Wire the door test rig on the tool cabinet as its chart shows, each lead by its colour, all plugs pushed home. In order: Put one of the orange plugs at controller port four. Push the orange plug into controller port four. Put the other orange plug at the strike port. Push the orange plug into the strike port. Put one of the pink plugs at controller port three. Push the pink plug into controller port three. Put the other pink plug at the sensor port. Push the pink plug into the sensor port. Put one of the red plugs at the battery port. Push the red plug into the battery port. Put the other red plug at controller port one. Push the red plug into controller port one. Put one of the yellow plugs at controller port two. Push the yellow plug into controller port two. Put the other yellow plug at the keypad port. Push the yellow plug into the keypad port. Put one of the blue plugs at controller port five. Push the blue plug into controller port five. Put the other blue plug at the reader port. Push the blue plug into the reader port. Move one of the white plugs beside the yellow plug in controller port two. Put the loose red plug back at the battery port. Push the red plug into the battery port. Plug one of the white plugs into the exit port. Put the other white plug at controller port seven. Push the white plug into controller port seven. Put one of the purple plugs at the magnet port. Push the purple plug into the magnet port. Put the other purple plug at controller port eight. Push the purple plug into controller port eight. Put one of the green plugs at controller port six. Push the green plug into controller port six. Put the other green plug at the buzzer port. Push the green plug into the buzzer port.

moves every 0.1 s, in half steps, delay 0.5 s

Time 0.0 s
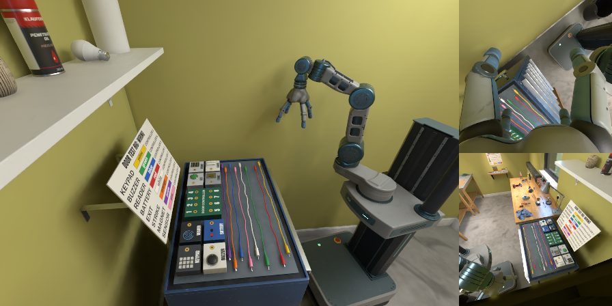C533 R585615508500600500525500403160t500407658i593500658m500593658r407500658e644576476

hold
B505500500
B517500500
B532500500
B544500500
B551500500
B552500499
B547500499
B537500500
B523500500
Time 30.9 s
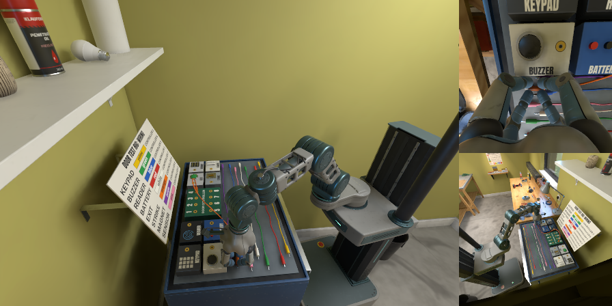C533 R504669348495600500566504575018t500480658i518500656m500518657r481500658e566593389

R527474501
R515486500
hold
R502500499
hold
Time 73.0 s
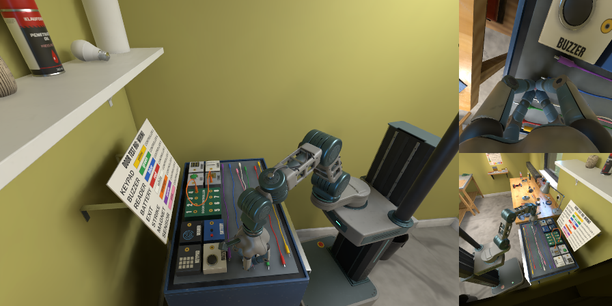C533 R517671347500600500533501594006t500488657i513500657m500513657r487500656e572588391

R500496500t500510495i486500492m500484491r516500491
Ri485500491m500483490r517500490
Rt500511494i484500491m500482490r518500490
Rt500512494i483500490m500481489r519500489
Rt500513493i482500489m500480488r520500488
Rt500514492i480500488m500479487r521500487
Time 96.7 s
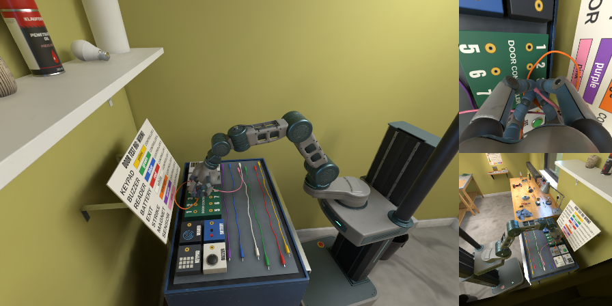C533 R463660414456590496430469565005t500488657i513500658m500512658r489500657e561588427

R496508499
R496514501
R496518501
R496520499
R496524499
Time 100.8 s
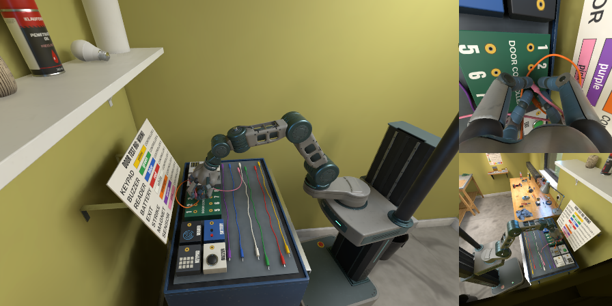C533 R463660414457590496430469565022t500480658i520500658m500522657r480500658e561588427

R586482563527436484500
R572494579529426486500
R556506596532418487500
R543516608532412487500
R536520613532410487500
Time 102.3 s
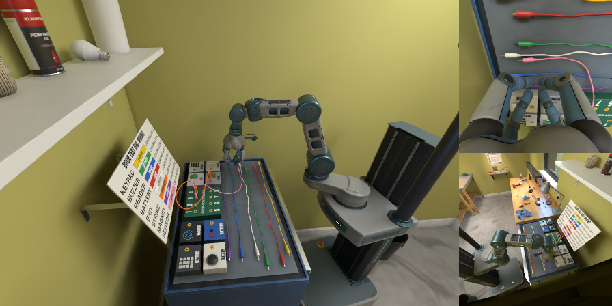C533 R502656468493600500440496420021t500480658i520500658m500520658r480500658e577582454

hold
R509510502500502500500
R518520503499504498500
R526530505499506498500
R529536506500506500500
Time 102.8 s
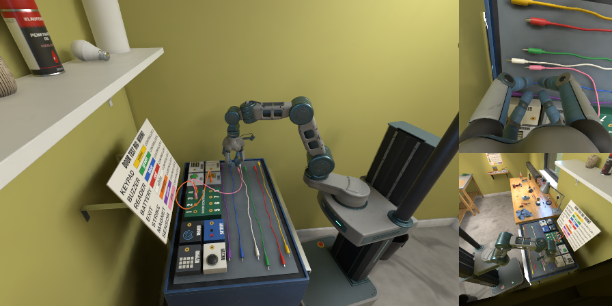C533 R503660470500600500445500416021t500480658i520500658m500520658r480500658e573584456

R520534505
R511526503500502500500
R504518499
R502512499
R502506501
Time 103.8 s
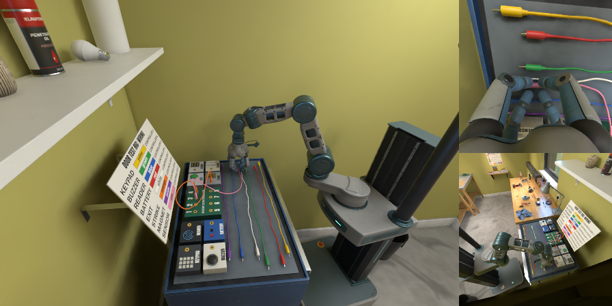C533 R509670472500600500442500419021t500480658i520500658m500520658r480500658e576583457

R504502501t500505500i495500500m500494500r505500500
hold
R504504501t500505500i495500500m500494500r505500500
Rt500506500i494500500m500494500r505500500
Rt500506500i494500500m500498500r505500500
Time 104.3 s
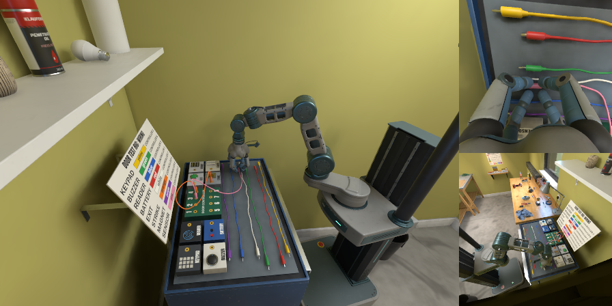C533 R510671472500600500442500419020t500481657i520500658m500520658r480500658e576582457

R501504502t500501499i498500499m500499499r506500500
Rr507500500
Rr508500499
Rr508500499
R502502499r509500498
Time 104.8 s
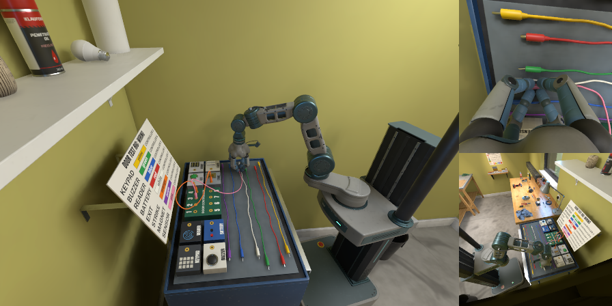C533 R510670472500600500442500419009t500486658i516500659m500514659r486500658e577582457

R504500499t500501500i497500499m500498499r506500497
R502500499t500508496i487500494m500488494r515500491
R502500499t500506498i491500496m500491496r512500493
Rt500505497i492500496
Rt500506497i491500496m500491496r512500493
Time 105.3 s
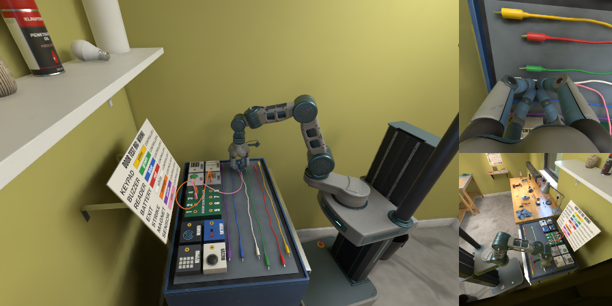C533 R510670472500600500442500419009t500486657i516500658m500514658r489500660e577582457

Rt500507497i490500495m500489495r514500492
Rt500508496i489500494m500488494r515500491
Ri488500493m500487493r516500491
R500496500t500509495i486500493m500486492r517500490
R500488500t500510495i485500492m500485492r519500489
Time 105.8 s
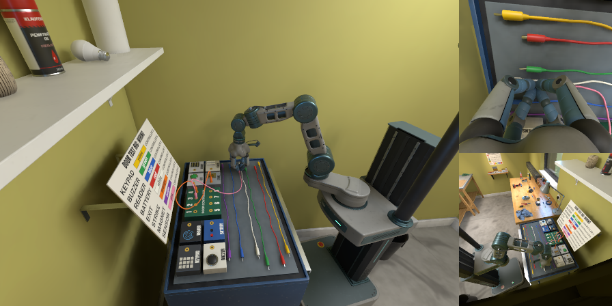C533 R511670472500600500442500419007t500487657i513500657m500512657r491500659e577582457

R494482500t500511494i484500491m500483490r520500488
R485482498
R478490496t500512493i482500489m500481489r522500486
R476502496t500513493i481500488m500480488r523500485
R482512497i480500487m500479487r524500484
R491518498t500514492i479500487m500478486r525500484
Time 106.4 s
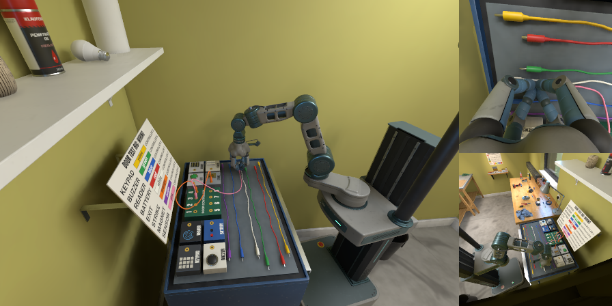C533 R511669472500600500442500419007t500487657i513500657m500512657r491500659e578582457

R498518501t500515492i477500486m500477486r526500483
R502514499t500516491i476500485m500476484r527500481
R502508499i475500484m500475483r528500480
Rt500517490i474500483m500474483r529500480
R500506500t500518489i473500482m500473481r530500478
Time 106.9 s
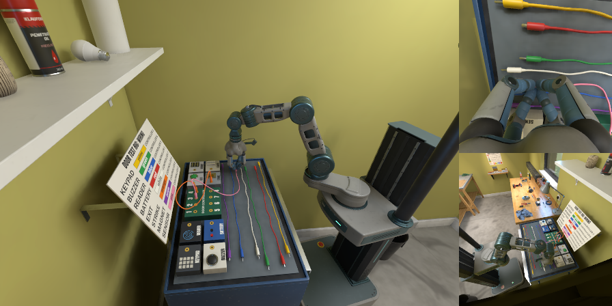C533 R506668471500600500442500419006t500487657i513500657m500512657r492500659e574584456

Rt500519489m500472481r531500478
Rt500519488i471500480m500471479r532500476
R500500500500500500500t500520488m500470479r533500476
Rt500521487i469500478m500469478r534500474
Rm500468477r535500473
Rt500522486i467500476m500467476r536500472
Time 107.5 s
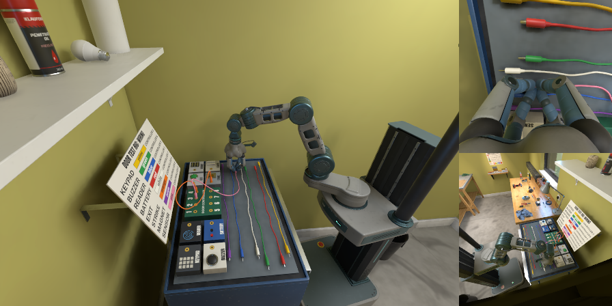C533 R506670471500600500442500419006t500487657i513500657m500512657r492500659e573584456

Rm500466475r536500471
Rt500518489i473500481m500472481r529500478
Rt500506495i489500492m500489492r510500490
Rt500496500i504500499m500504499r492500498
Rt500493501i507500500m500508500r488500499
Rt500492502i508500502m500509501r487500501
Rt500495501i506500502m500506501r492500501
Rt500499501i502500501m500501501r498500501
Rt500501500
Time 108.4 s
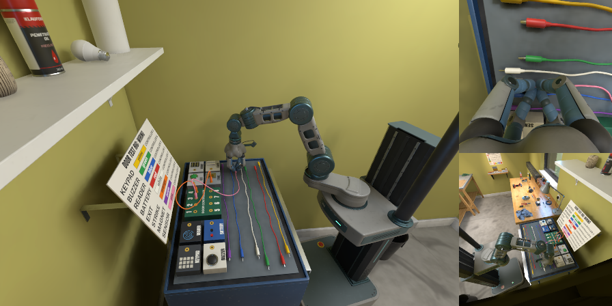C533 R506670471500600500442500419006t500487657i513500657m500512657r492500658e573584456

Rm500499500r501500500
hold
R498490499
R496476499
R485462498
R472454495
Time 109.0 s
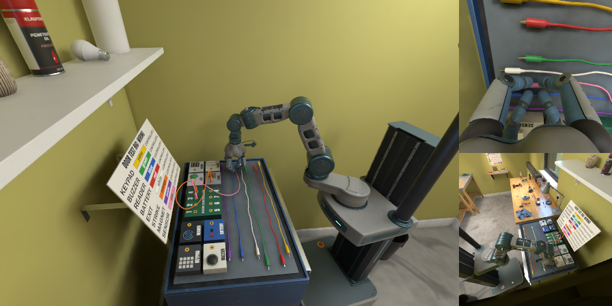C533 R506670471500600500442500419021t500480658i520500658m500520658r480500658e573584456

R467462495
R474478495
R485492498
hold
hold
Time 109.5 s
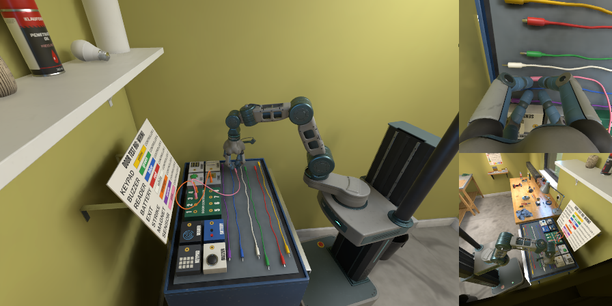C533 R503664471500600500442500419020t500480658i520500658m500519657r481500657e573584456

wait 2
R509510502t500497500i502500500m500503500r497500500
R521520500
R534532501501498498500t500498500
R536538502m500501500
R528536503500498500500
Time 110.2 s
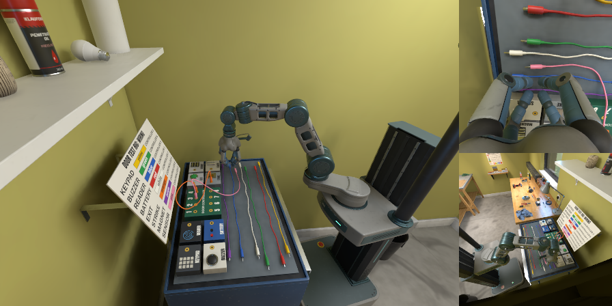C533 R499660470500600500442500419020t500480658i520500658m500519657r481500657e569586455

R515526502
R506520500
R499514498
hold
R500502500
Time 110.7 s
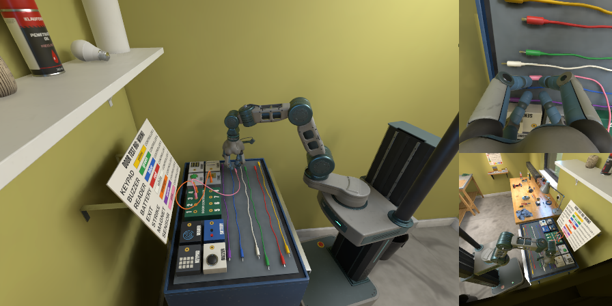C533 R504666470501600500442501418025t500478658i522500658m500522657r478500657e572584455

hold
hold
hold
Rt500505500i495500500m500495500r505500500
R498498501
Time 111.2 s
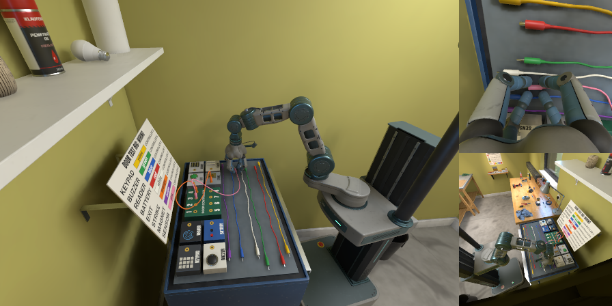C533 R506671470500600500443500418025t500478658i522500658m500522657r478500657e573584456

Rt500505500i495500500m500495500r505500500
Rt500505500i494500500m500495500r505500500
Rt500505500i495500500m500495500r505500500
Rt500503500i499500500m500495500r501500500
Rt500505497i491500495m500492496r508500496
Rr508500495
Rt500506498i490500496m500492496r510500496
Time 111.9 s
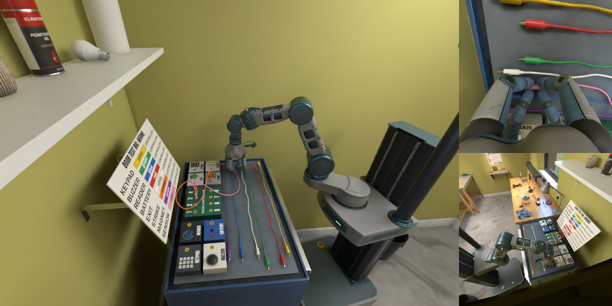C533 R506671471500600500443500418015t500483658i517500658m500517657r482500658e573584456

Rt500505498m500493497
Rt500506498i490500496m500491496r509500496
R500500500t500506497i489500495m500490495r510500495
R500498500t500507496i488500494m500489494r511500494
R500496500t500508496i487500493m500488493r513500493
Rt500509495i486500492m500487492r514500492
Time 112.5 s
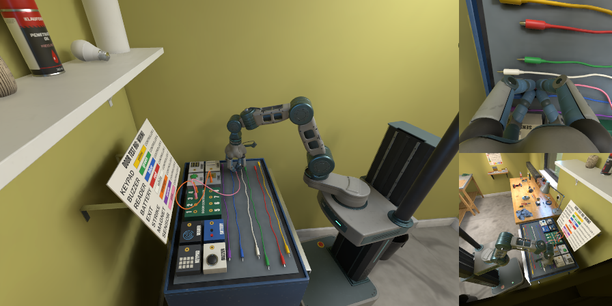C533 R506671471500600500443500418006t500488657i513500657m500513657r487500656e573584456

Ri485500491m500485492r515500492
Rt500510494i484500490m500484491r516500491
Rt500511494i482500490m500483490r517500490
Rt500512494i481500489m500482490r518500490
R500496500t500513493i480500488m500481489r520500489
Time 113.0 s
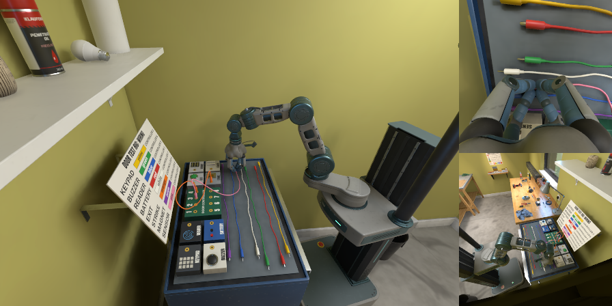C533 R506670471500600500443500418006t500488657i512500657m500513657r487500657e573584456

R500490500i479500487m500480488r521500488
R499474498502504506500t500514492i478500486m500479487r522500487
R498454499504512515500t500515491i477500485m500478486r523500485
R495436497503528526500i476500485m500477485r524500485
R491426496501548533500t500516490i475500484m500475484r525500484
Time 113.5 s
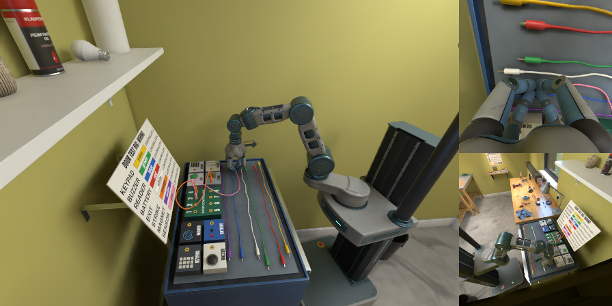C533 R506670471501600500443500418006t500488657i512500657m500513657r487500657e573584456

R484430496496568537500t500517490i474500483r526500483
R478442494486578537500t500518489i473500482m500473482r527500482
R471458494475582536500i472500481r528500481
R468470497466582534500t500519488i471500480m500471481r529500480
R468476497459580532500t500520488i470500479m500470480r530500479
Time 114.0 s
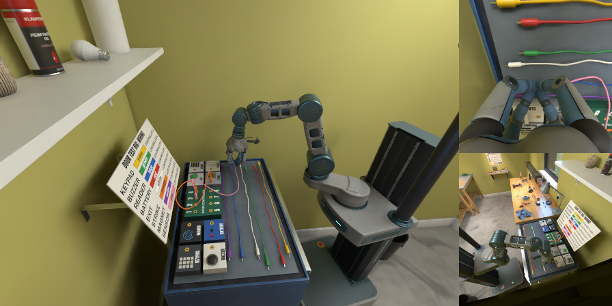C533 R505659470487599503432493427006t500488657i512500657m500513657r487500657e581580454

R467478495455578531500t500521487i469500478m500470479r531500478
R463486494451572532500t500521486i468500477m500469477r532500477
R451494495451560539500t500522486i467500476m500468476r533500476
R434508496455542548500t500523485i466500475m500467475r534500475
R417526494464524558500i465500473m500466474r535500474
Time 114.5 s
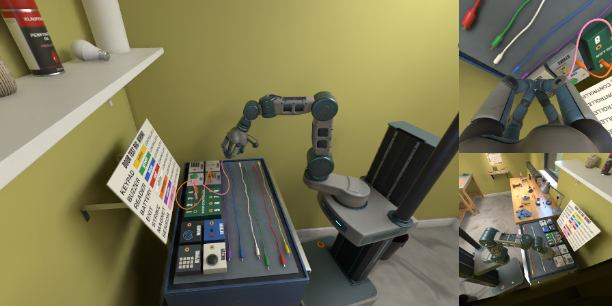C533 R497646469459591504409459494006t500488657i512500657m500513657r487500657e593577450

R421540493473510559500t500524484i464500472m500465473r535500473
R441548496481504551500t500524483m500464472r536500472
R471546500489502536500t500525483i463500471m500463471r537500471
R496544501495500520500t500526482i462500469m500462470r538500470
R511534501m500462469r539500469
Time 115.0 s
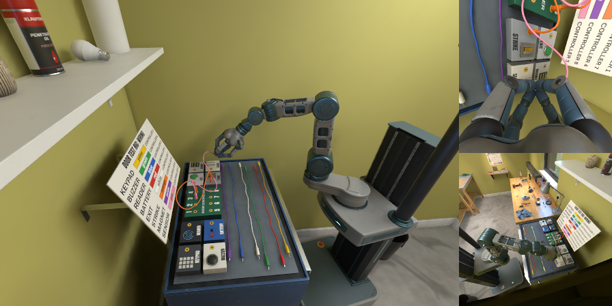C533 R483644467430571497440444558006t500488657i512500657m500513657r487500657e595577450

R511522501t500527481i460500467m500461467r540500467
R506512500
hold
R500502500
hold
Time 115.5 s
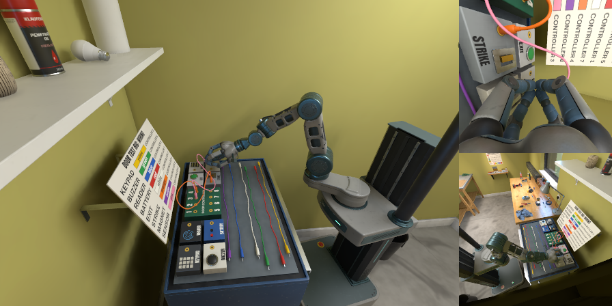C533 R472655466411545492462437568005t500488657i512500657m500513657r487500657e583580458

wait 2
R502504501
R504508501
R506512500
R506512500
R506510500
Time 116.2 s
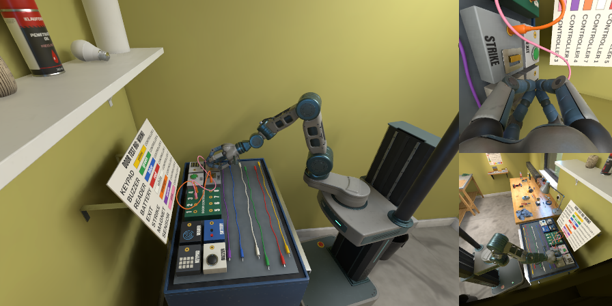C533 R473657466411544492462437567006t500488657i512500657m500513657r487500657e582581459

R504508501
hold
hold
hold
hold
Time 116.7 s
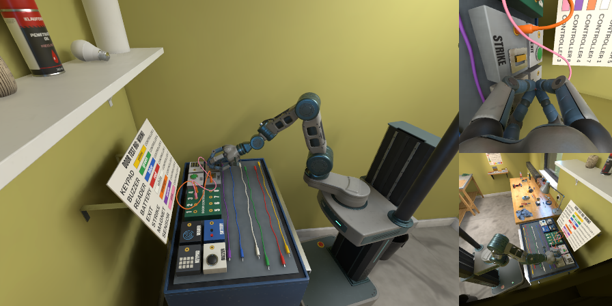C533 R474660466411544492462437567006t500488657i512500657m500513657r487500657e581581460

R502504499
R504506501
R504506501500500500500
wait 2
Rt500510493i460500466m500460466r521500485
Rt500491500i473500482m500473482r493500500
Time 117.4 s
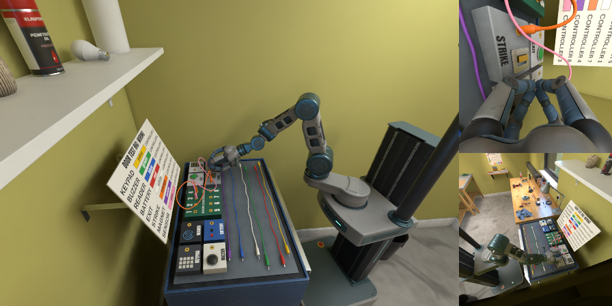C533 R475660466411544492462436567006t500488657i512500657m500513657r487500657e581581460

Rt500488499
Rt500487500r493500500
Rt500496501r495500501
Rt500504501r499500501
hold
hold
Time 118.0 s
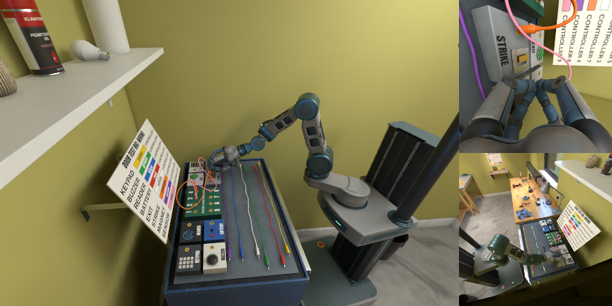C533 R475660466410543492463436567007t500487656i512500657m500513657r487500656e581581461

hold
hold
R504504501
R507502502499500496500
R511500501500500494500t500502500r501500500
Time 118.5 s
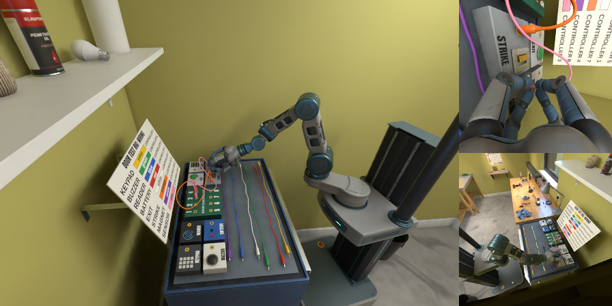C533 R475660466410543492463436567013t500480657i512500657m500513657r482500657e581581461

R513500501500500494500
R515500500500500494500
R513500503
R513502501501500496500
R508502500501500496500
R504502501
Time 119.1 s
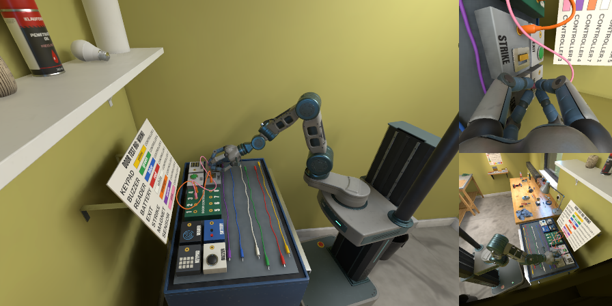C533 R476660466411545492462437567012t500482657i512500657m500513657r481500657e582581460

hold
hold
hold
hold
Rt500507501m500476485r507500500
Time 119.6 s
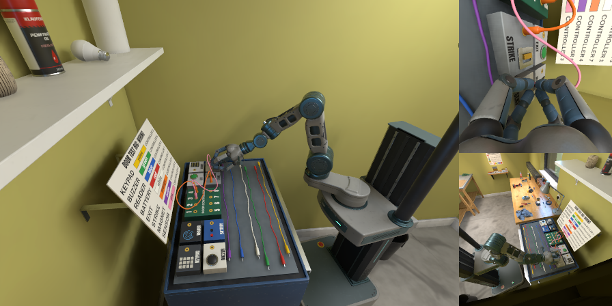C533 R479660467413548492460438567010t500484657i512500657m500513657r482500657e586579459

hold
Rr507500500
hold
hold
hold
hold
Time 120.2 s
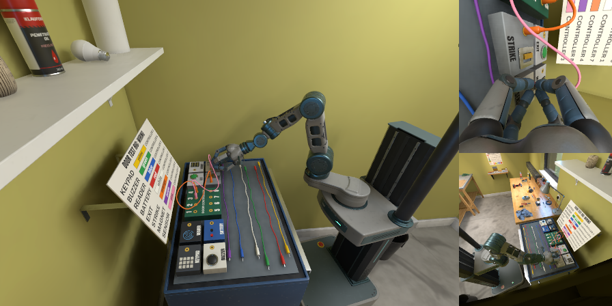C533 R479660467413548492459438567009t500485657i512500657m500513657r483500657e586579459

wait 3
R500502500
R500504500
R500506500
R500508500
R500510500
R500512500
R498510501
R500508500
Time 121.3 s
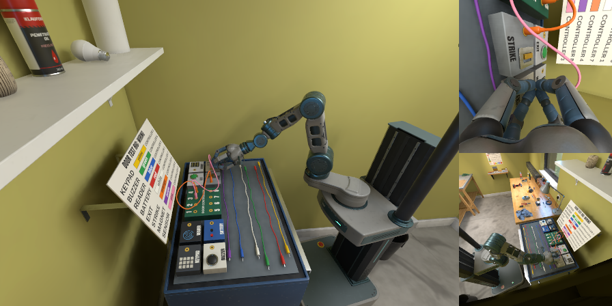C533 R479660467413548492459438567005t500489659i512500657m500513657r488500658e586579459

hold
hold
R500502500
R500498500
hold
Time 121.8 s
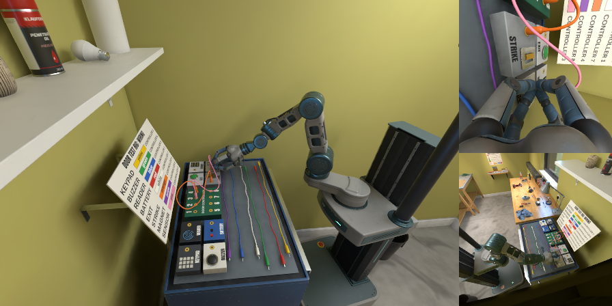C533 R479661467413548492460438567005t500489659i512500657m500513657r488500658e585580460

hold
hold
hold
hold
Rt500501499i486500492m500487493r501500499
Rt500501500i501500500m500500499r501500500
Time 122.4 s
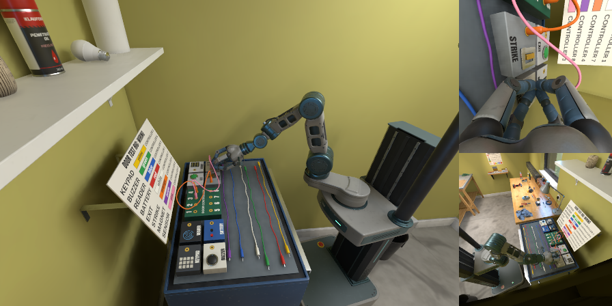C533 R479661467413549492459438567005t500489659i512500657m500513657r488500658e585580459

Rt500498500i502500500m500502500r498500500
R500498500t500495500i505500500m500505500r496500500
Rt500489499i510500500m500511500r490500499
Rt500488499i510500500m500510500r488500499
Rr491500499
Rt500496500
Ri502500500
hold
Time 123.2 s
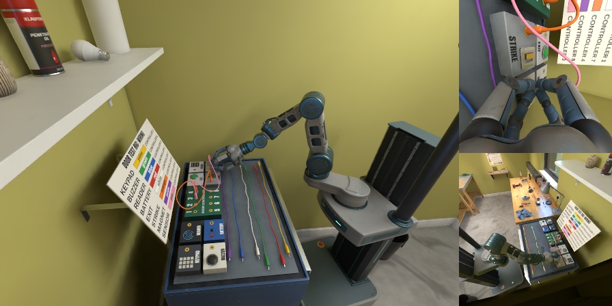C533 R479661467413549492459438567011t500485658i515500657m500516657r485500658e585579459

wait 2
R500498500
R502494499
R500490500501500496500
R498490501500500485500
R491492498501500473500e507496488
R487492499503500460500
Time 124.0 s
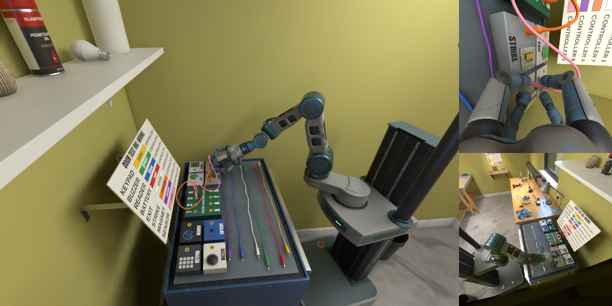C533 R479661467413549492459438567030t500475658i525500657m500524657r475500657e585579459

R484492500505500451500
R479496498505502445500
R479502498504502447500
R481504499504500455500
R490506501502500470500
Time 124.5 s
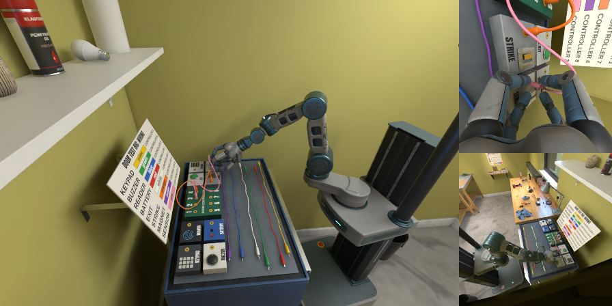C533 R479659466421560492451444566030t500475658i525500657m500524657r475500657e587579457

R496504499
hold
hold
hold
Rt500506499i496500500m500496500r505500500
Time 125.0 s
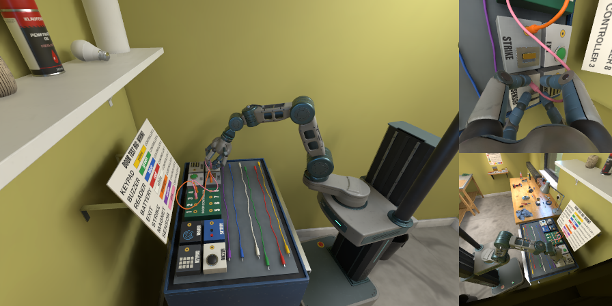C533 R475659466454588495431467564030t500475658i525500657m500524657r475500657e574583454

hold
Rt500505500i496500500
Rt500504500i495500500m500496500r505500500
Rt500504500m500496500r505500500
Rt500505500i495500500r505500500
Rt500504500i495500500m500496500r505500500
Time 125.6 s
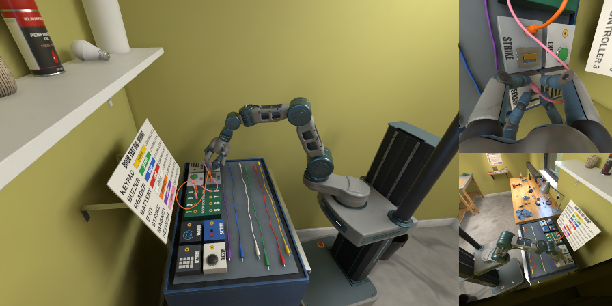C533 R475660466456590496430469565029t500476658i524500657m500524657r476500657e571584454

Rt500504500i495500500m500496500r505500500
Rt500505500i495500500m500496500r505500500
Rt500499500i499500500m500496500r500500499
Rt500511494i483500491m500484492r517500491
Rt500522486i467500478m500468479r533500478
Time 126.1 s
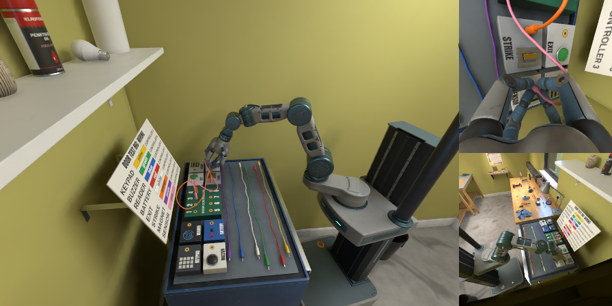C533 R475660466456590496430469565015t500484657i518500657m500518657r483500657e571584454

Rt500530479i458500465m500459466r543500465
hold
R498498499500500500500r541500466
hold
hold
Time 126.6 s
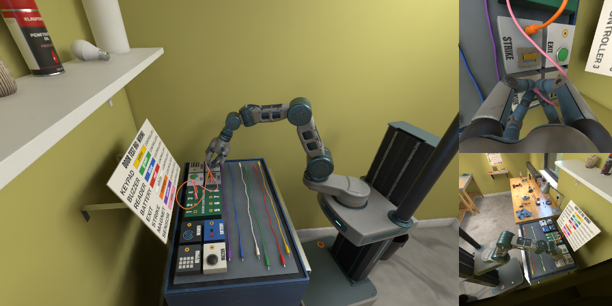C533 R475660466456590496430469565007t500488657i513500657m500513657r487500657e572584454

hold
R498500499
R496504499
R496508499
R496512499
R496518499
R496522499
R496524499
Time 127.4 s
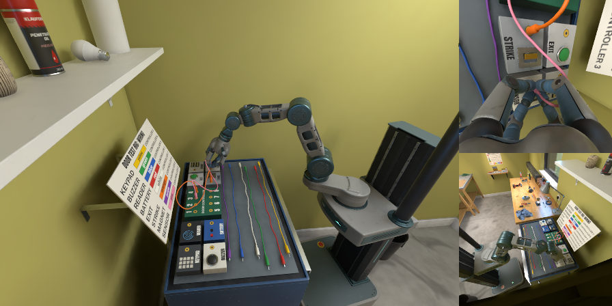C533 R475660466457590496430470565004t500489656i512500657m500512657r489500657e571584454

R496528499
R496526499
R496502501
hold
hold
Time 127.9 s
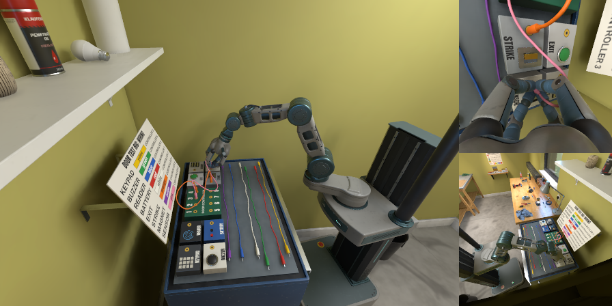C533 R475660466456590496430469565004t500489656i512500657m500513657r489500657e571584454

hold
hold
hold
R498500501500500500500
hold
